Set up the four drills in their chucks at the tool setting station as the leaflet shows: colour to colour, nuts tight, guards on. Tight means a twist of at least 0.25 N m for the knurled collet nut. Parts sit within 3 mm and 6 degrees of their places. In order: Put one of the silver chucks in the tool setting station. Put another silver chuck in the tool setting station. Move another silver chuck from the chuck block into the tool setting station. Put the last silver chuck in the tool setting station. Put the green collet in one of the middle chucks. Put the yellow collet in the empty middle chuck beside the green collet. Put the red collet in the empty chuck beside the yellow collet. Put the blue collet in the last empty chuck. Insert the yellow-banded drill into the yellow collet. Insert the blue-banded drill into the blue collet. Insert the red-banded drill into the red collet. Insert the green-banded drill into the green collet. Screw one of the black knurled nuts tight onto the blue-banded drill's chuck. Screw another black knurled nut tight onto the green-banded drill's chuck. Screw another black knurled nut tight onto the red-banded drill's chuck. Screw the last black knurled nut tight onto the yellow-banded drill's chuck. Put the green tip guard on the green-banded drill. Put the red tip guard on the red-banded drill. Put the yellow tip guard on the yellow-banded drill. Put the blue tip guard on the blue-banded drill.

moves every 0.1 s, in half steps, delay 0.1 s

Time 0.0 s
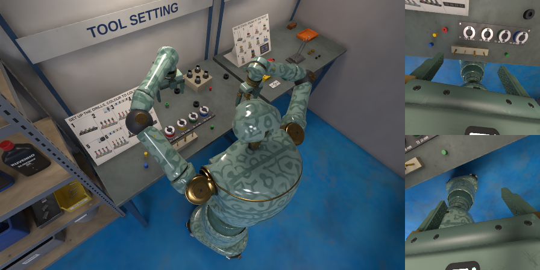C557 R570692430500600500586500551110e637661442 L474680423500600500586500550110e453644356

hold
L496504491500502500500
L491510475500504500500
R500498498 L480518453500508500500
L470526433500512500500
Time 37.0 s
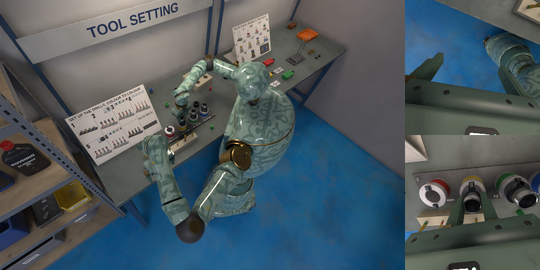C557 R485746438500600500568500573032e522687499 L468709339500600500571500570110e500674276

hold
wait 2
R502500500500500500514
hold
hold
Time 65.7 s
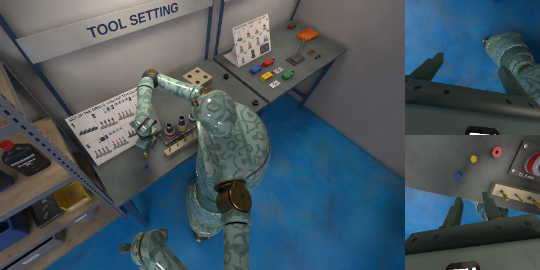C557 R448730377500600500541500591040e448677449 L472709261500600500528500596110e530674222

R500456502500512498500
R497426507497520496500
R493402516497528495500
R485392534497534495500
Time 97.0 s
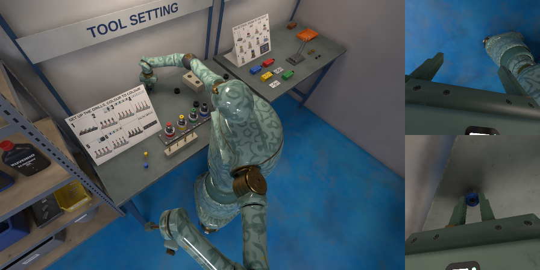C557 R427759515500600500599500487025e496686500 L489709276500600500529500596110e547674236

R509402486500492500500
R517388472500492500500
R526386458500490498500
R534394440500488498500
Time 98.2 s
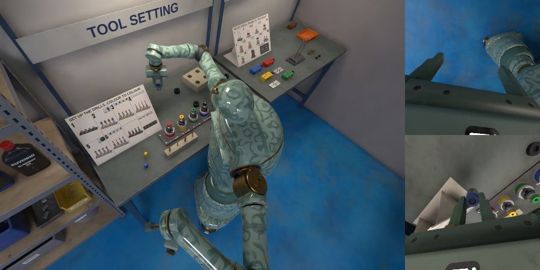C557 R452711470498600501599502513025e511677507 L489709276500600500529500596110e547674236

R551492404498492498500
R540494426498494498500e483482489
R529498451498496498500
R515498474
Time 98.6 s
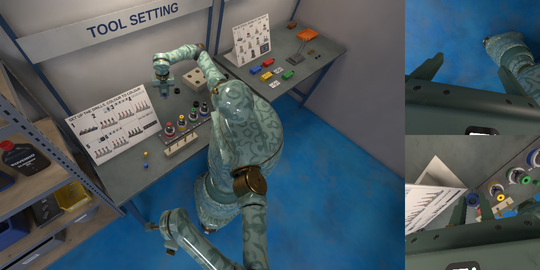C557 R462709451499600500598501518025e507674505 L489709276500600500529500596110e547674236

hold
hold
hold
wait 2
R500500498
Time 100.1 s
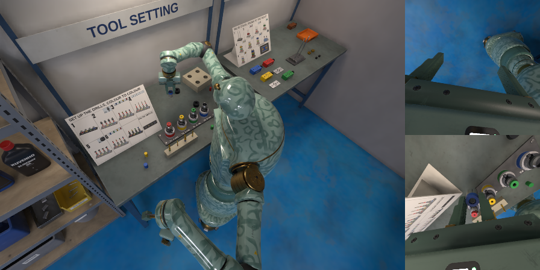C557 R472709461500600500599500511025e519673513 L484709286500600500536500593110e539674242

B476479432
B475479428
B475479428
B476480432
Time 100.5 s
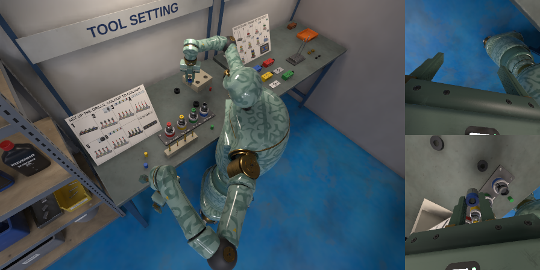C557 R500709487499600500600501490025e557673528 L477709314500600500554500584110e521674260

B478481439
B482484449
B487488460
B491492474
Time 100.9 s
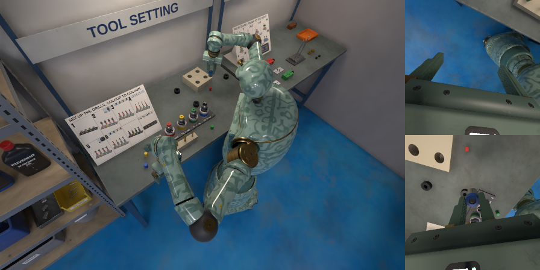C557 R531709506499600500596501472025e594673536 L476709340500600500569500572110e509674278

B496496489
hold
hold
R500498500
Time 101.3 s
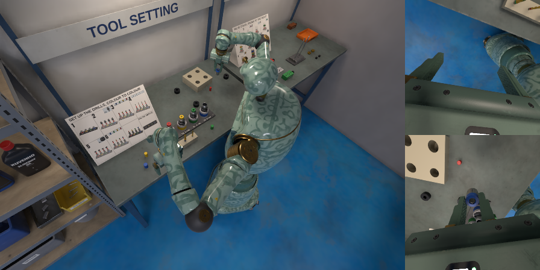C557 R539709510499600500595501467025e604673537 L476709347500600500572500569110e506674284

hold
hold
hold
R492498483500494500500
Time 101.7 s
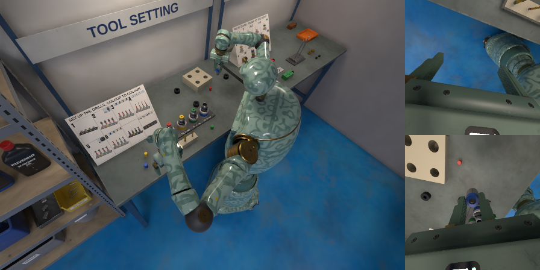C557 R539709510499600500595501467025e603673537 L476709347500600500572500569110e506674284

R486500464500488500500
R475502440500478500500
R465502417500468500500
R459508400500458500500
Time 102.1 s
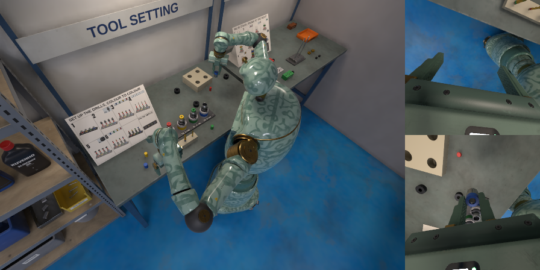C557 R536709503499600500597501477025e597671537 L476709346500600500572500569110e506674284

R455516393498450500500
R455526393498448500500
R458536398498448500500
R466554415498454500500
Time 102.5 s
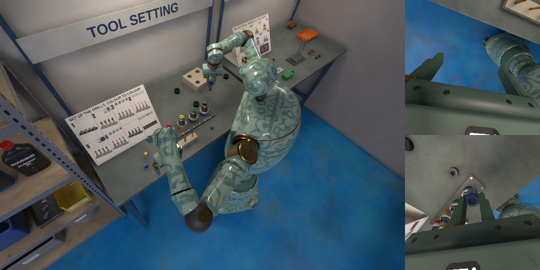C557 R526713480500600501599500512025e574666533 L476709346500600500572500569110e506674284

R474564436498462500500
R486558464498474500500
R495542487498486500500
R500522498
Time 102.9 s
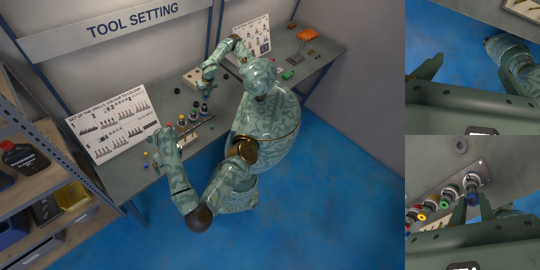C557 R520725466500600500592499539025e558671527 L475709346500600500572500569110e506674284

R500506500500498502500
R500500500
hold
hold
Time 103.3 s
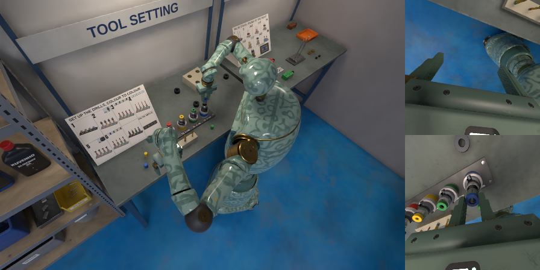C557 R520729466500600500591500542025e557672527 L476709346500600500572500569110e506674284

hold
R502498502
hold
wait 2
R502502500
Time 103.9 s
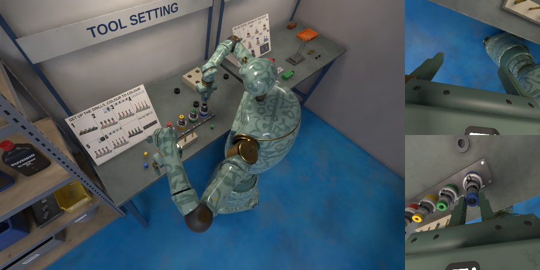C557 R520728466500600500591500542025e558672528 L476709346500600500572500569110e506674283

R502506500
R502510500
R502510498500500498500
R502510498
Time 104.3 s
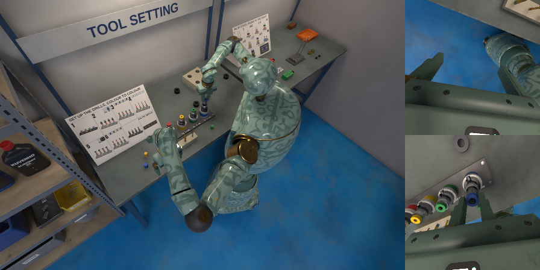C557 R521730466500600500591500542025e558673528 L476709346500600500572500569110e506674283

R500508500
R500506500
R502504500
R502504500
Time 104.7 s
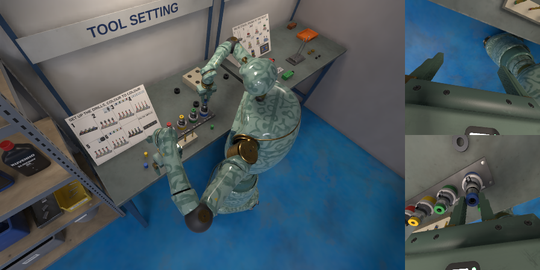C557 R520732466501600500591499542025e557674527 L476709346500600500572500569110e506674283

R500504500
R500502500
R502502500
R502504500
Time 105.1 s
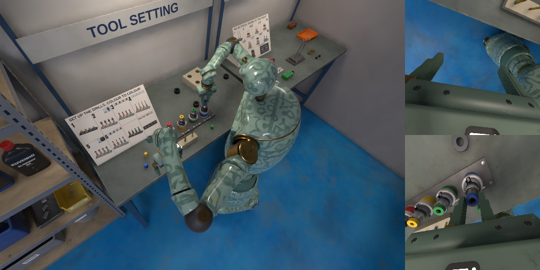C557 R520733466501600500591500542025e557675527 L476709346500600500572500569110e506674284

R502508500
R502510500
R502510500
R502510500
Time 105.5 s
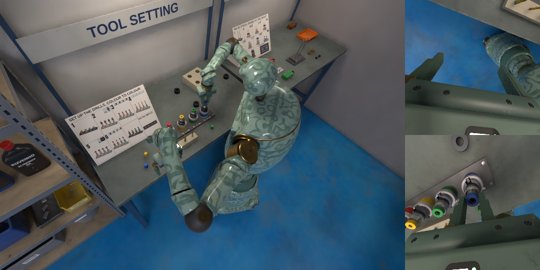C557 R520735466500600500591500542025e557676528 L475709346500600500572500569110e506674283

R502510500
R502508500
R502504500
R502502500
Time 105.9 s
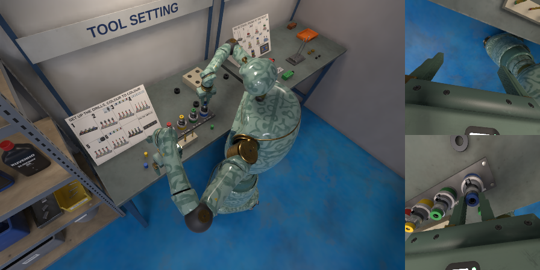C557 R520737466500600500591500542025e557677528 L475709346500600500572500569110e506674283

R502504500
hold
R500502500
R500502500
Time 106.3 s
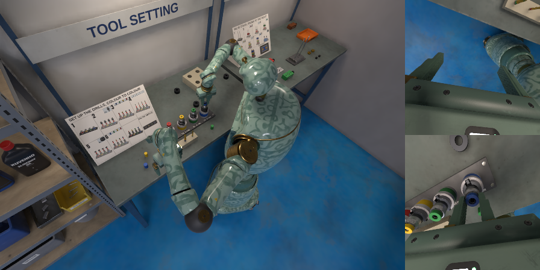C557 R521738466501600500591500542025e557677528 L475709346500600500572500569110e506674283

R502504500
R502504500
R500498500
hold
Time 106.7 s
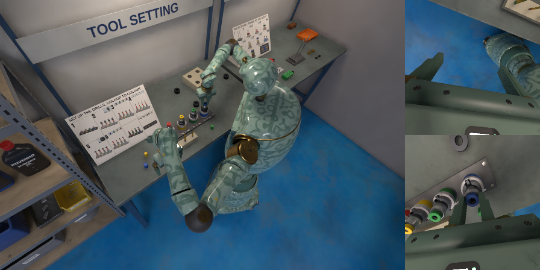C557 R521738466500600500591500542025e557678528 L476709346500600500572500569110e506674284

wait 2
R502498500
hold
R502500500500500500515
hold
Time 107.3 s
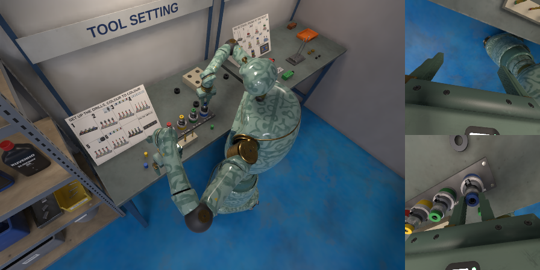C557 R521738466501600500591500542025e557678528 L476709346500600500572500569110e506674283

hold
hold
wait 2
R500484500
R499468494500500502492
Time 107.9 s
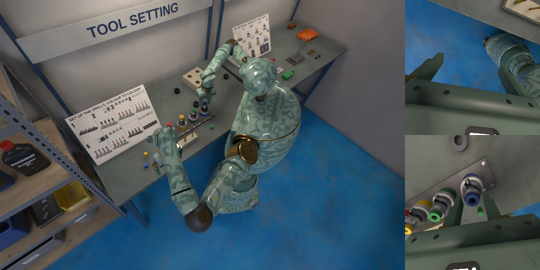C557 R521738466501600500591499542040e557678528 L476709346500600500572500569110e506674284

R488462464500498500500
R475466430500494500500
R462478404500492500500
R456490389500492500500
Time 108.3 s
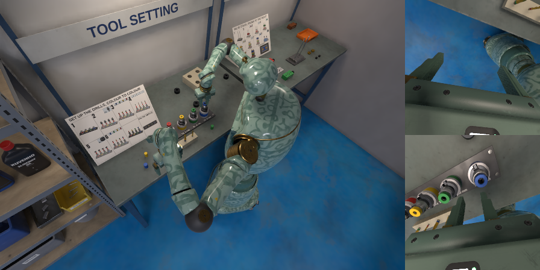C557 R517731455500600500590500545032e549674522 L476709346500600500572500569110e506674284

R455498381500490502500
R457506380498490502500
R459516390498490502500
R464526403498492502500
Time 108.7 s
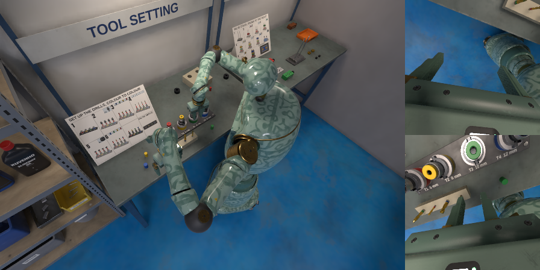C557 R507731430500600500586500551032e529673501 L476709346500600500572500569110e506674284

R477534437498494502500
R488534470
R496522491
hold
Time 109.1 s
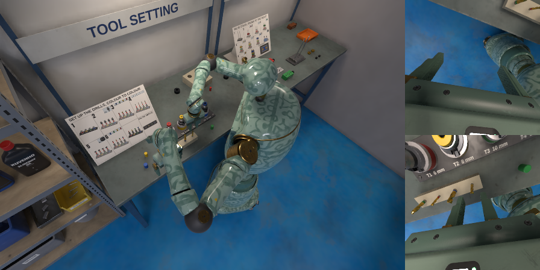C557 R502738418500600500584500554032e522676487 L475709346500600500572500569110e506674284

hold
hold
R498512502
R498526502500500498500e498524498
R500536500e498530498
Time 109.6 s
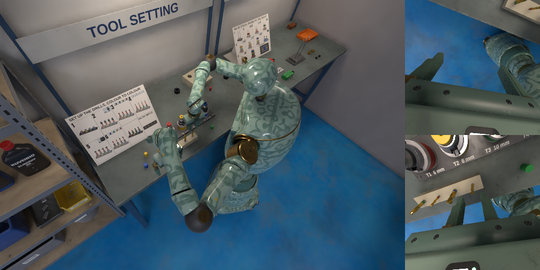C557 R502739418499600500584501554032e522678487 L476709346500600500572500569110e506674283

R500542500e500530498
R500538502
R502530502
R500516500
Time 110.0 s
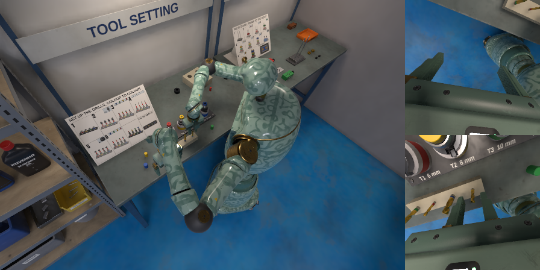C557 R502748418500600500584500554032e522684486 L475709346500600500572500569110e506674283

R500504500500500500468
hold
hold
hold
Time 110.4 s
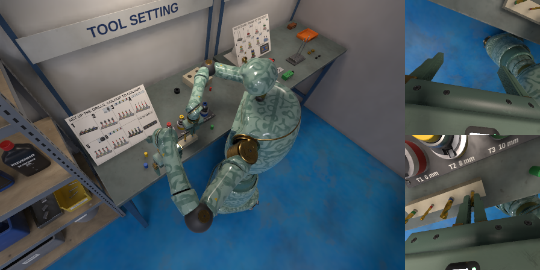C557 R502750418500600500584500554007e522685486 L475709346500600500572500569110e506674283

hold
hold
R500488500
R500476500
R502462500
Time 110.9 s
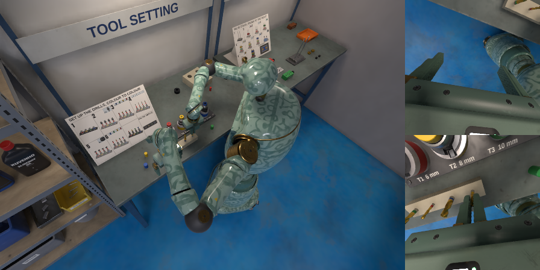C557 R502748418500600500584500554006e522685486 L475709346500600500572500569110e506674283

R502450500
R500432502500498500500
R495418505500496500500
R489406515500496500500
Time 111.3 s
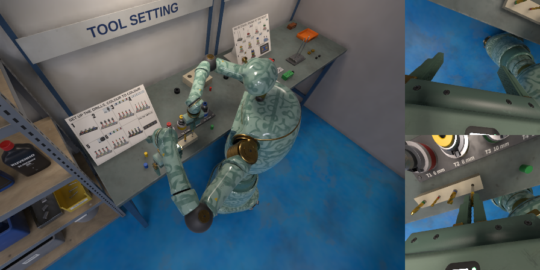C557 R502736418500600500584500555006e522677487 L475709346500600500572500569110e506674283

R479400525500496500500e515440511
R464408544500494500500e521444520
R451428561e524452526
R444458567502496500500e519472523
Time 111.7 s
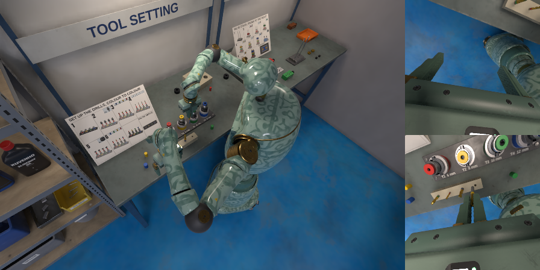C557 R495716426500600499581501558006e525664490 L476709346500600500572500569110e506674283

R446486564502496500500
R464510544
R482522522
R494516509
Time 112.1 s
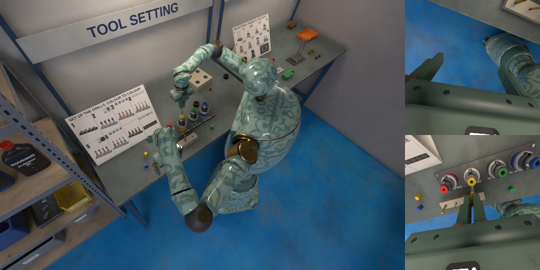C557 R486714437501600500580500559006e528661495 L475709346500600500572500569110e506674283

hold
hold
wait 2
R502500498500498500500
R502504498
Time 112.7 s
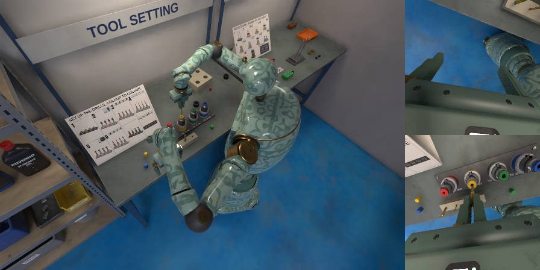C557 R485715438500600500580500559006e528662495 L475709346500600500572500569110e506674283

R502508498
R500510498
R500510500
R502510500
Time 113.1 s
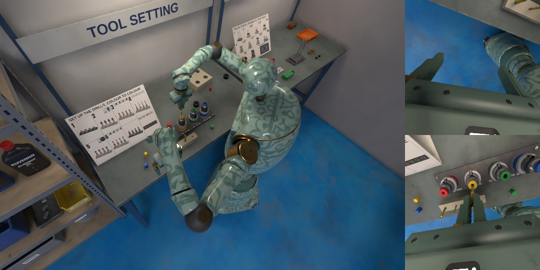C557 R485717437500600500580500560006e528663495 L476709346500600500572500569110e506674284

R502508500
R502506500498500502500
R500504500
R500504500500500500500
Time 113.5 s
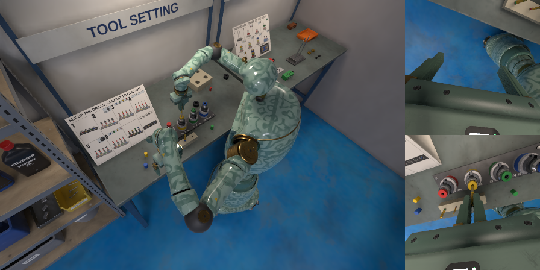C557 R485719437499600499580501560006e528665495 L475709346500600500572500569110e506674284

hold
R502502500
R502504500
R500506500
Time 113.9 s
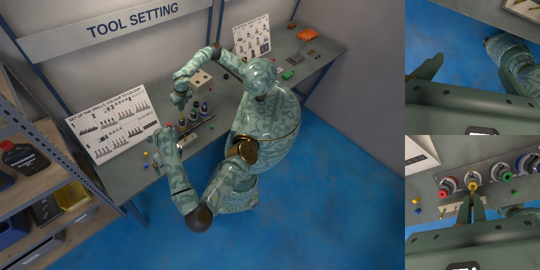C557 R485720437500600500580500560006e528665495 L475709346500600500572500569110e506674283

R500508500
R502512500
R502512500
R502510500
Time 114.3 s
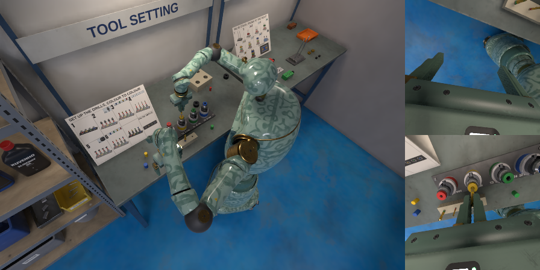C557 R485722438500600500580500560006e528666496 L475709346500600500572500569110e506674284

R502510500
R502510500
R502510498
R502510498
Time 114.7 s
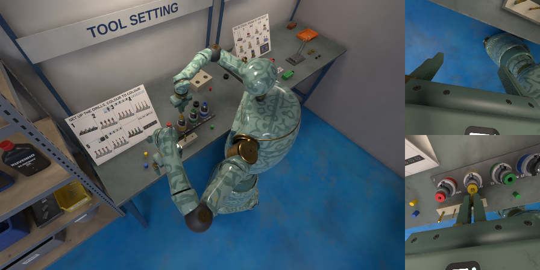C557 R485725438500600500580500560006e527668496 L475709346500600500572500569110e506674283

R502510500
R502510500
R502508498
R500504498
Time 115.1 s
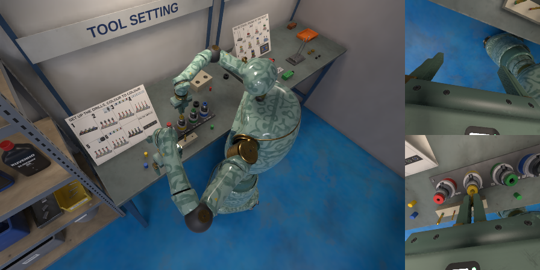C557 R485727438500600500580500560006e527669496 L475709346500600500572500569110e506674284

R500504500
R502504500
R502502500
R502502500
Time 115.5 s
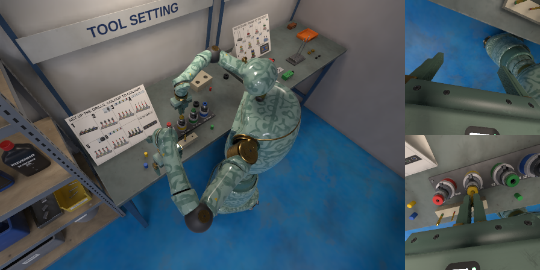C557 R485728438500600500580500560006e527670496 L475709346500600500572500569110e506674283

R500502500
R500504500
hold
R500500500
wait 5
R502500500500500500516
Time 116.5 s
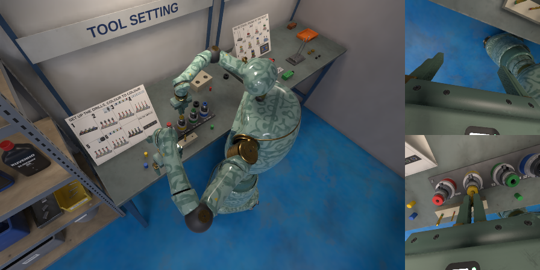C557 R485728438500600500580500560006e527670496 L476709346500600500572500569110e506674283

hold
hold
hold
R500498500
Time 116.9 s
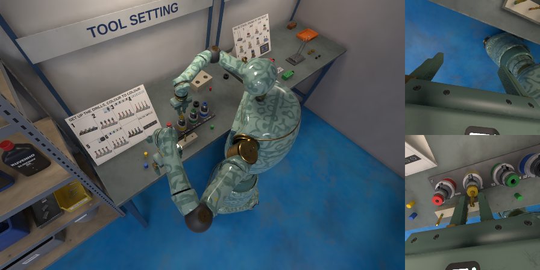C557 R485729437500600500580500560022e527670496 L476709346500600500572500569110e506674283

hold
hold
R502490500
R502478500
R502464500
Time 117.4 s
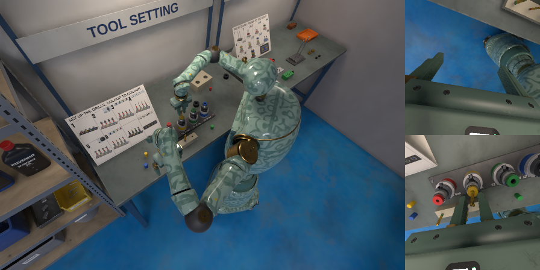C557 R485728437500600500580500560022e527670496 L475709346500600500572500569110e506674284

R503456493500500500514
R509456463
R516468427
R522498399
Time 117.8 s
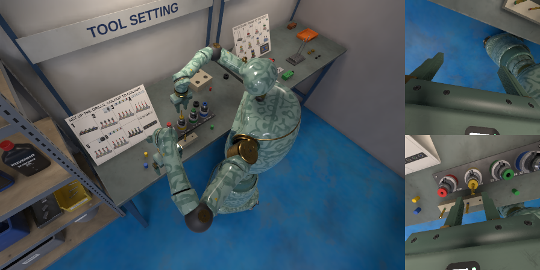C557 R486719434500600500580500560036e527664493 L476709347500600500572500569110e506674284

R524534389
R521568412
R513588442
R506580472e488556482
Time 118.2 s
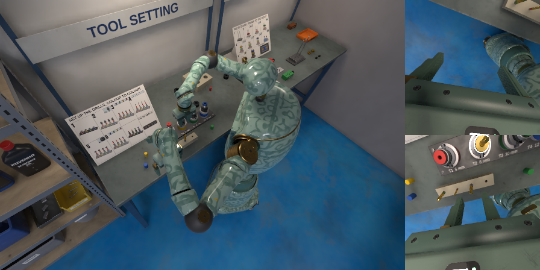C557 R490725413500600500580500560036e520668478 L476709346500600500572500569110e506674284

R504558491e495542497
R502530500e498522502
Re498512500
R500500500
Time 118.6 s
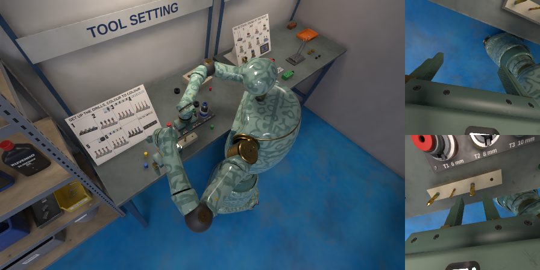C557 R491738409500600500580500560036e519676475 L476709346500600500572500569110e506674284

hold
R502502500
R502516502
R502532502
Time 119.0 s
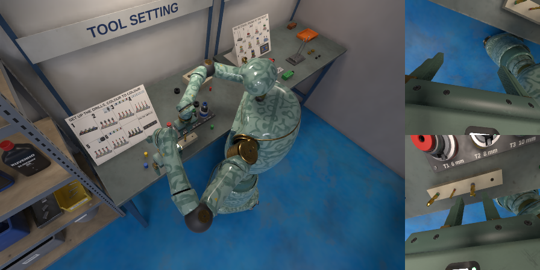C557 R491739409500600500580500560036e519677475 L476709346500600500572500569110e506674283

R500540502500500502500
R500538500
R500522500
R502508500500500500464
